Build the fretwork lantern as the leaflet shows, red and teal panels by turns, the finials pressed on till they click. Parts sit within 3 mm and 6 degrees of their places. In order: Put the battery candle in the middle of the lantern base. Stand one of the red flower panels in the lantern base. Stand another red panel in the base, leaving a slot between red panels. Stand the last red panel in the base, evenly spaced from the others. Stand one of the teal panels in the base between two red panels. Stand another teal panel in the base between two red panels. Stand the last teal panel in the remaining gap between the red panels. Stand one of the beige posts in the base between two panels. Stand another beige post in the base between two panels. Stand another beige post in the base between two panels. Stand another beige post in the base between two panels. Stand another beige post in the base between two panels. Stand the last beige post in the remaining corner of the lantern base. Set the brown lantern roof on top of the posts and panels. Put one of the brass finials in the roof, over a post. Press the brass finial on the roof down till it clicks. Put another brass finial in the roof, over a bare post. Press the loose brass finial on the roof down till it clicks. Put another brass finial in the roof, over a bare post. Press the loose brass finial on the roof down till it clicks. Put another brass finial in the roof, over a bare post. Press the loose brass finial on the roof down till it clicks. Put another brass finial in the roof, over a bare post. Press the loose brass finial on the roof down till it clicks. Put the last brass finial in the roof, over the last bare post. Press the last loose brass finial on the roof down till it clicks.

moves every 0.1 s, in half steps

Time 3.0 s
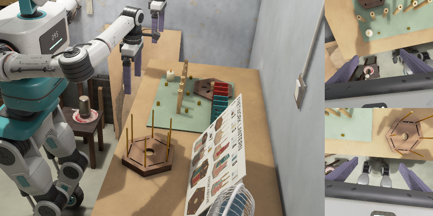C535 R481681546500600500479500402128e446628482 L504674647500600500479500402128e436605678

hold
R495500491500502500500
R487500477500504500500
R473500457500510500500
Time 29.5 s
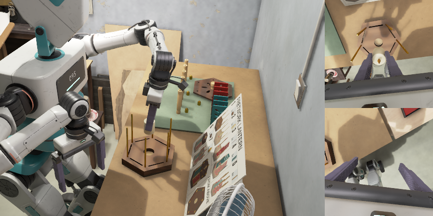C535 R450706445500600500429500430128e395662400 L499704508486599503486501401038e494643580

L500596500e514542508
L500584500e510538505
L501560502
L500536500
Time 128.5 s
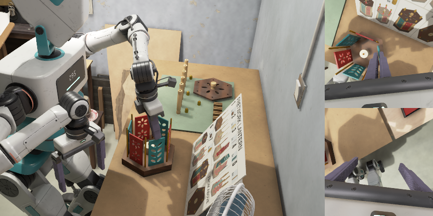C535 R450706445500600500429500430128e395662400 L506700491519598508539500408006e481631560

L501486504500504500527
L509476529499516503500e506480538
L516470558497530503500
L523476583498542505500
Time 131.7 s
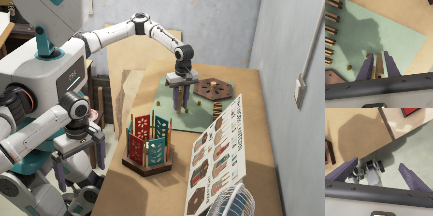C535 R450706445500600500429500430128e395662400 L531730579500600500407500463033e484656637

L500526500
L500510500
L500502500
L500500500500500500467
hold
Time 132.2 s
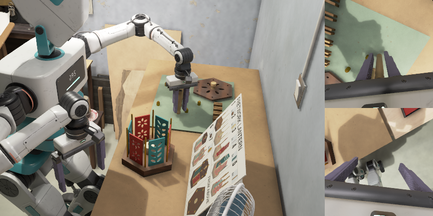C535 R450706445500600500429500430128e395662400 L531733579500600500407500463033e484657638

hold
hold
hold
hold
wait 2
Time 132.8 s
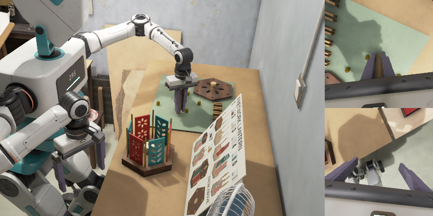C535 R450706445500600500429500430128e395662400 L531733579500600500407500463017e484657638

L500472500
L500446496500502500500
L496432474500514500500
L491434450501526502500e517466466
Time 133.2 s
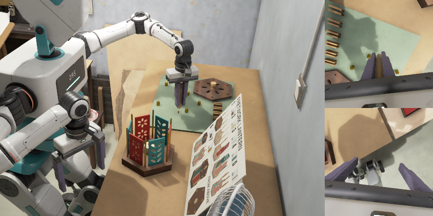C535 R450706445500600500429500430128e395662400 L530721575500600500405500469017e484654636

L488438430501534502500e523464453
L484444418500540500500e526472445
L484448414500542500500e525474441
L486450413500542500500e523472436
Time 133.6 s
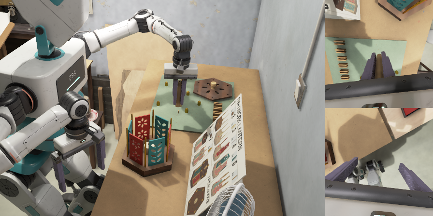C535 R450706445500600500429500430128e395662400 L527709558500600501400500499017e489647625

L485450411500542500500e519472433
L484450412500542500500e517474432
L484450412497544499500e513474429
L484450412498544501500
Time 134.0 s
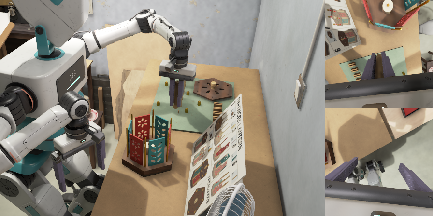C535 R450706445500600500429500430128e395662400 L523698539500600500405500532017e493641609

L486450413500542500500
L485454411499542498500
L484464408499544498500
L483476404500548500500e492488407
